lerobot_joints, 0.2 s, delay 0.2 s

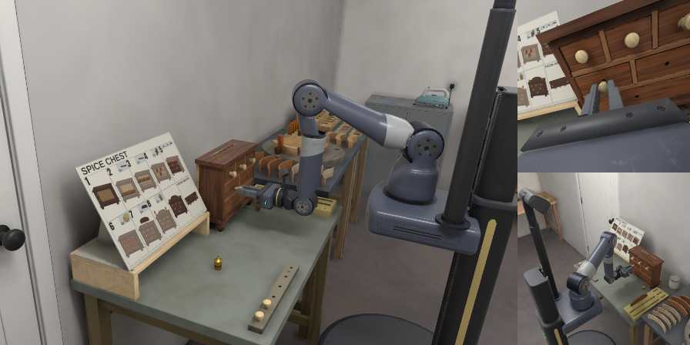R joints -20 76 102 20 -89 -1, 588 114 140, 100 0 0, 0 -100 0, 18. Torso joints 537. Base. Camera 75 1302 685, 34 -88 -35, -92 -38 5
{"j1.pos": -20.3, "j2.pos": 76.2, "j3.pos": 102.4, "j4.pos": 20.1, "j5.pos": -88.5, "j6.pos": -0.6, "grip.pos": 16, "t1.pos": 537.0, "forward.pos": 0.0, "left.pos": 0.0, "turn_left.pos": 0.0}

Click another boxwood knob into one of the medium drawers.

{"j1.pos": -20.1, "j2.pos": 76.2, "j3.pos": 101.7, "j4.pos": 19.9, "j5.pos": -87.8, "j6.pos": -0.8, "grip.pos": 8, "t1.pos": 537.0, "forward.pos": 0.2, "left.pos": 0.0, "turn_left.pos": 0.0}
